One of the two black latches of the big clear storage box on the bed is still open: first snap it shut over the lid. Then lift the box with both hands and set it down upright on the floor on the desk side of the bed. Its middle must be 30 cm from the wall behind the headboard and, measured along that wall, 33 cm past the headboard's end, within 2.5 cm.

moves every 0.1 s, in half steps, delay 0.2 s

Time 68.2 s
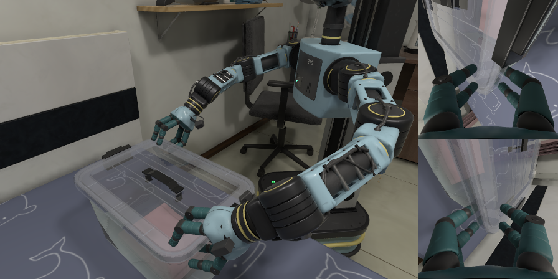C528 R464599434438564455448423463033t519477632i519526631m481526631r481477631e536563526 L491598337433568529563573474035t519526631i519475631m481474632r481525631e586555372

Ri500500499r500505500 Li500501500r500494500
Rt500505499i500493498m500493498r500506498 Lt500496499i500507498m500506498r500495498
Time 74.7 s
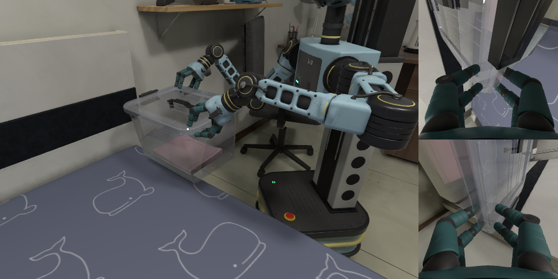C528 R470585539434562457448421467023t518479630i519519630m481517630r481482631e558608565 L493584441432566532559575470027t518522629i519479631m481482630r481519631e585551372

R530496629501498503500 L546496634498496504500
R530496629501496503500 L546496634497494503500
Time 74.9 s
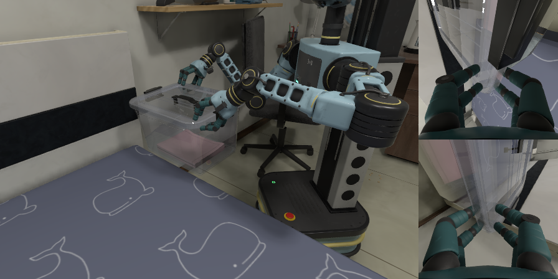C528 R473585550434561456449421466023t518479630i519519630m481517630r481482631e560608570 L496584453432566531559575471027t518522630i519479631m481482630r481519631e578550375

R530496629e525486572 L546496634
R530496629503498503500e534480587 L545496636497494501500t500480493r500463477
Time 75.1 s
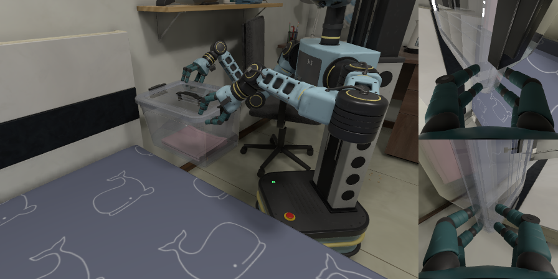C528 R475585561435561455450421466023t518479630i519519630m481517630r481482631e561608575 L500584464431566530559575471027t518522629i519479631m481482630r481519631e569550380

R530494629503498503500e539474590 L545498636
R531496628503498503500e535474579 L546500634497496503500
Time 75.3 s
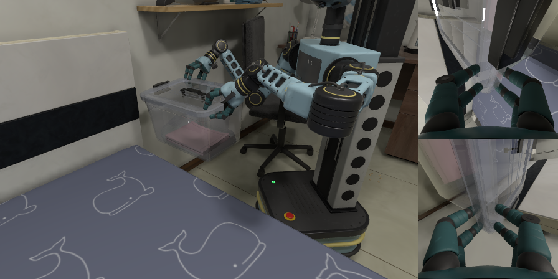C528 R477585572435560454451420465023t518479630i519519630m481517630r481482631e564606581 L504584475430566529559575472027t518522630i519479631m481482630r481519631e559549388

R532502626501498503500e540470577 L545506631497496503500
R532520619501498503500e540478562 L545526625497494503500
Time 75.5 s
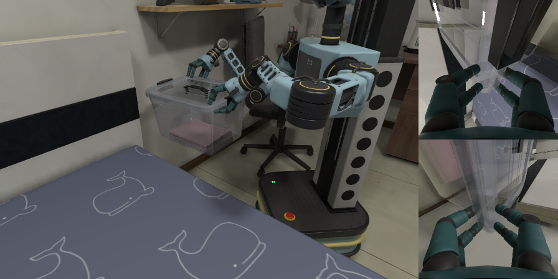C528 R480585583435560453452420464023t518479630i519519630m481517630r481482631e567604589 L508584487430565528560576473027t518522630i519479631m481482630r481519631e550549398

R532542610503498503500 L545548616
R528574589504498502500r500536475 L541578595497496501500
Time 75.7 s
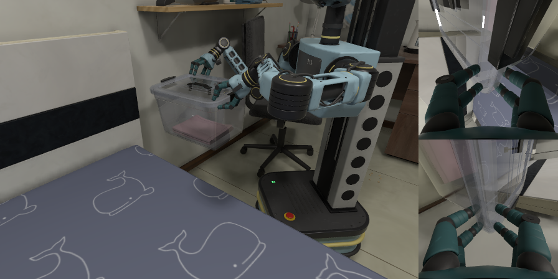C528 R482586594436560452453420464023t518479630i519519630m481517630r481482631e570602594 L511585498429565527559576474027t518522630i519479631m481482630r481519631e543549410

R527598567504498502500 L536600573497496501500m499523490r499463476
R526616551 L533618554e488560580
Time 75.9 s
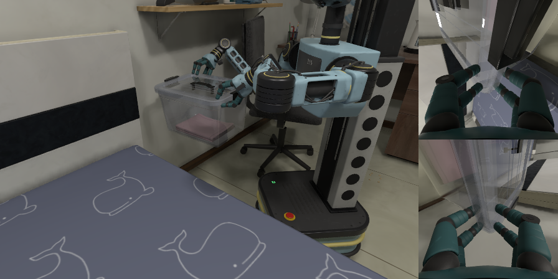C528 R485590604436559451454419463023t518479630i519519630m481517630r481482631e573601597 L515590508428564526559576475026t518522630i519479631m481483630r481519631e539552421

R525622542 L533624545e496560573
R523626537502500501500 L531628542496498500500e503566571
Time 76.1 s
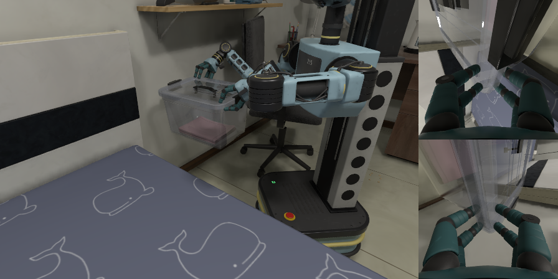C528 R487599609436559450454419463023t518480630i519519630m481517630r481482631e577603596 L518599514428564525559577475026t518522630i519480631m481483630r481519631e538557428

R523628537 L532628541496496498500e510568572
R524628535503500499500 L530628540e516570568
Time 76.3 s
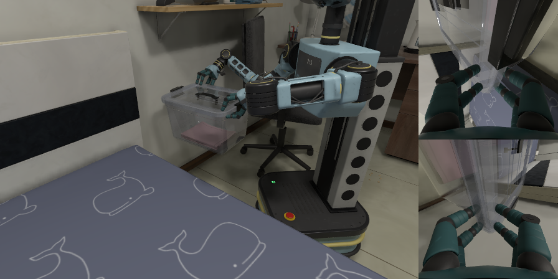C528 R488610613436559450455419463023t518480630i519519630m481517630r481482631e579605595 L520610518427564525559577476026t518522630i519479631m481483630r481519631e538563433

R524628535503500499500 L530626540e522570569
R524626535504500500500 L530626540496498500500e529570568
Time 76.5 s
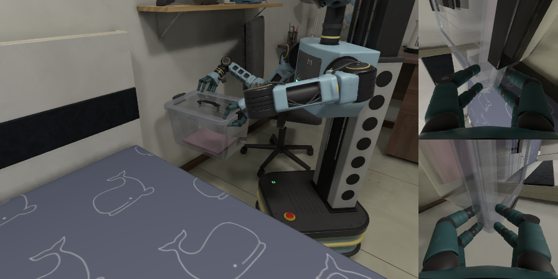C528 R490621617437559449455419462023t518480630i519519630m481517630r481482631e581606594 L523621521427564524560577476026t518522630i519479631m481483630r481519631e539569439

R522622534 L529620539e534568566
R520606529503500499500 L527604534498498499500e537566554
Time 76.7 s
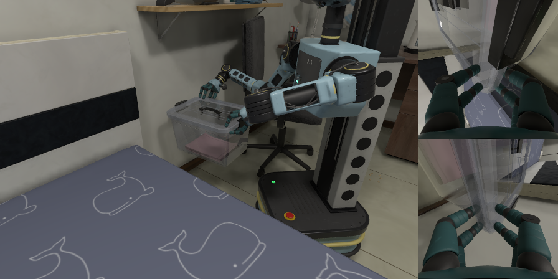C528 R492632620437559449455419462023t518480630i519519630m481517630r481482631e581606594 L525632525427564524560577477026t518522630i519480631m481483630r481519631e542575444

R518584523503500499500 L523584528e539566535
R512552512 L515550515e529548517
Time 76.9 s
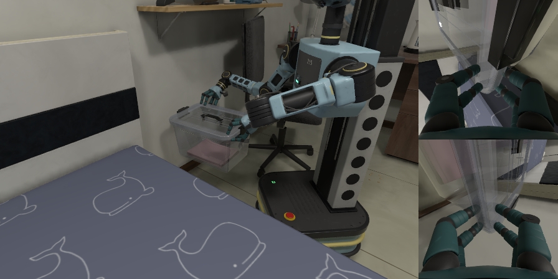C528 R493643623437559449455419462023t518480630i519519630m481517630r481482631e580605595 L527643528427564523560577477026t518522630i519480631m481483630r481519631e545581449

L508522508
L502504501i499537478m499522490r499463475
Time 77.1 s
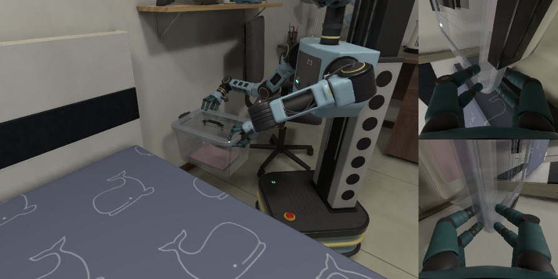C528 R495651625438559448455419461023t518480630i519519630m481517630r481482631e578604596 L529651531427564523560577477026t518522630i519480631m481483630r481519631e548586451

hold
hold
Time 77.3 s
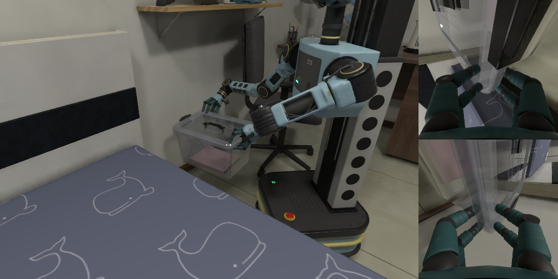C528 R495652626438559448455419461023t518480630i519519630m481517630r481482631e578604597 L529652531427564524560577477026t518522630i519480631m481483630r481519631e548587451

L500496500t501480494i499537479m499522491
hold
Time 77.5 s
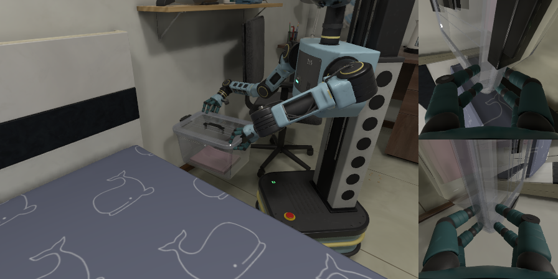C528 R495652626438560449455420461023t518480630i519519630m481517630r481482631e578604596 L529652531427564524560577477026t518522630i519480630m481483630r481519631e548587451

R502498496t501521492i499469484m499473488r499536475 L500498500
R502504496e502512496 L500504500e501508507
R502516496e502522496 L500516500e501518507
R502528496e503536497 L498528499e501532507
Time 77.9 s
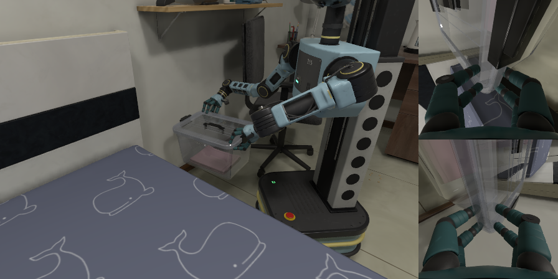C528 R495652626438560449455420461023t518480630i519519630m481517630r481482631e578604597 L530652531427564524560577477026t518522630i519480630m481483630r481519631e549588451

R502540496e503546497 L498538499e501542507
R502550496e501552498 L498548499e501550507
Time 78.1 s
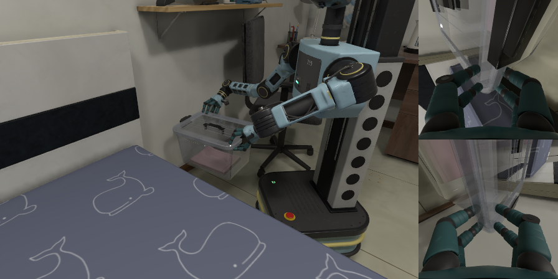C528 R495654626438560449455420461023t518480630i519519630m481517630r481482631e578606596 L530654531427564524560576477026t518522630i519480630m481483630r481519631e549590451

R503560497e499554497 L500558500e505556509
R502556496e501554498 L500556500e505556509
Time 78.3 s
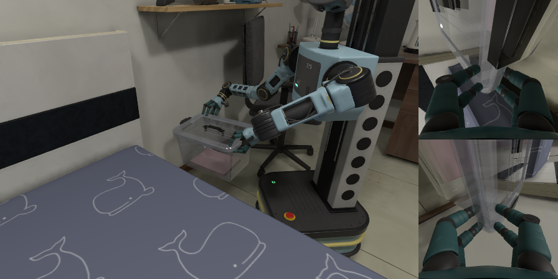C528 R495658626438560449455420461023t518480630i519519630m481517630r481482631e578610597 L530658531427564524560576477026t518522630i519480630m481483630r481519631e549594451

R502552496e502554496 L500552500e503554508
R502548496e503556497 L499548497e501552507
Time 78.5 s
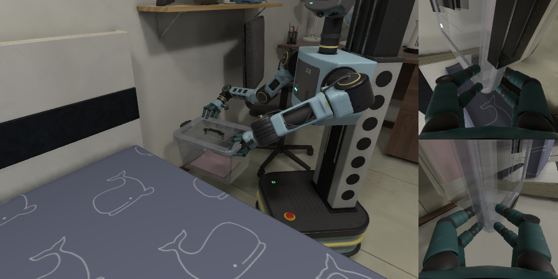C528 R495665626438560449455420461023t518480630i519519630m481517630r481482631e577614597 L530664531427564524560576477026t518522630i519480630m481483630r481519631e549599451

R502548496e503558497 L499550497496498500500e501552507
R502550496e503558497 L498550499i499537479m499522491r499462475e501554507
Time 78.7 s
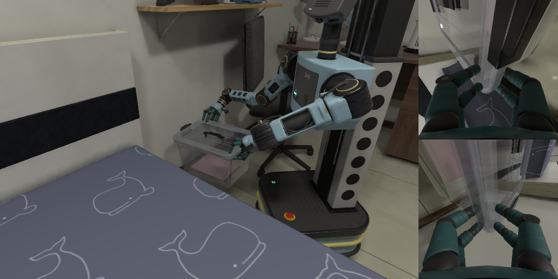C528 R495668626438560449455420461023t518480630i519519630m481517630r481482631e577619597 L530668531427564524560577477026t518522630i519480630m481483630r481519631e549603451

R502550496e503558497 L498552499e502554505
R502548496e503558497 L498548499e500552504
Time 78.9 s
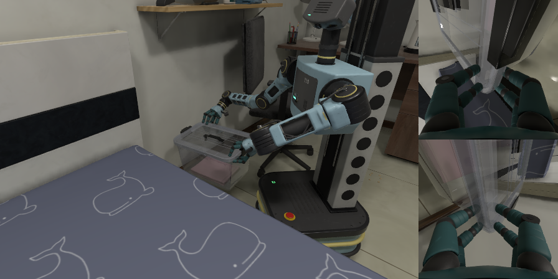C528 R495674626438560449455420461023t519480630i519519630m481517630r481482631e577623597 L530674531427564523560576477026t518522630i519480630m481483630r481519631e549608451

R502550496e504558495 L499550497e500552504
R502550496e503558497 L499550497i499537478m499522490r499462474e502554505
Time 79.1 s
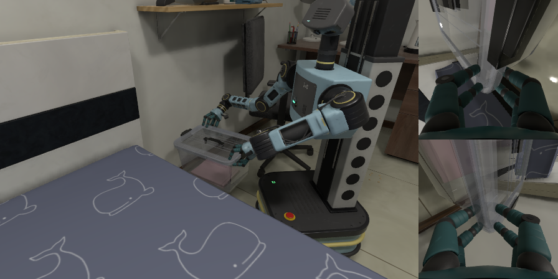C528 R495677626438560449455420461023t519480630i519519630m481517630r481482631e577628597 L530677531427565523560576477026t518522630i519480630m481483630r481519631e549613451

R502550496e504558495 L500550500i499537479m499522491r499462474e500552504
R502548496e503558497 L498548499e502552505
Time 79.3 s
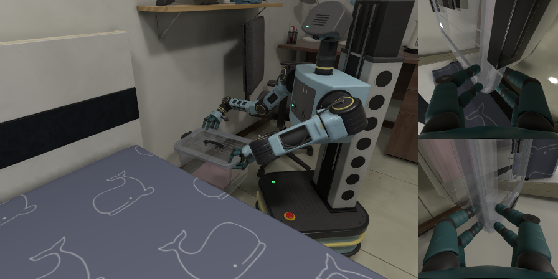C528 R495683626438560449455420461023t519480630i519519630m481517630r481482631e577633597 L530683531427564523560576477026t518522630i519480630m481483630r481519631e549617451

R502548496e503558497 L498548499e502552505
R502550496e503558497 L498550499e500552504
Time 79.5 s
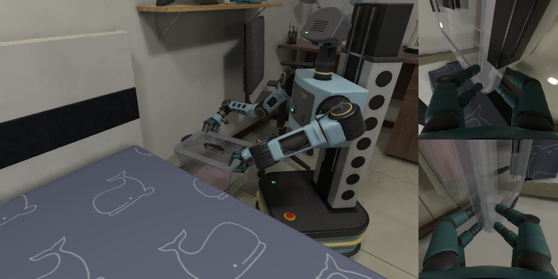C528 R495688626438560449455420461023t519480630i519519630m481517630r481482631e577637597 L530687531427564523560576477026t518522630i519480630m481483630r481519631e549622451

R502552496e503558497 L500552500e502554505
R502550496e504558495 L500550500e499552506
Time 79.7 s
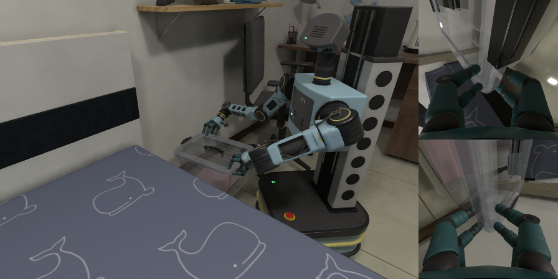C528 R495691626438560449455420461023t519480630i519519630m481517630r481482631e577642597 L530691531427564523560576477026t518522630i519480630m481483630r481519631e549627451

R502548496e504558495 L498548499e500552504
R502548496e504558495 L498548499e500552504
